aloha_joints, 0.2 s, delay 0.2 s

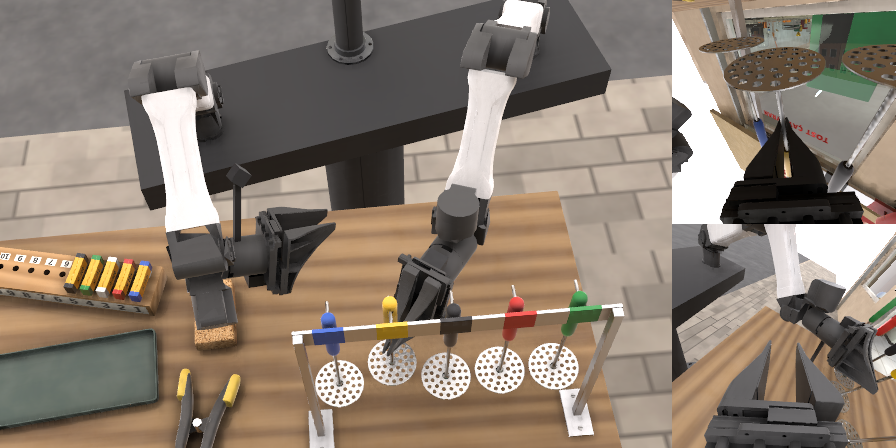R joints -5 37 87 80 18 47, 423 -160 208, -4 96 -27, 95 12 30, 32. L joints 33 59 78 -59 77 6, 620 -122 160, 67 -72 20, 74 67 -6, 4. Camera 1116 -246 1228, -55 8 -83, 26 96 -8
[0.583, 1.036, 1.361, -1.029, 1.338, 0.113, 0.05, -0.089, 0.652, 1.517, 1.400, 0.306, 0.812, 0.43]

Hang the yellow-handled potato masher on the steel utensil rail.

[0.571, 1.114, 1.236, -1.010, 1.318, 0.103, 0.00, -0.089, 0.652, 1.517, 1.400, 0.306, 0.812, 0.43]
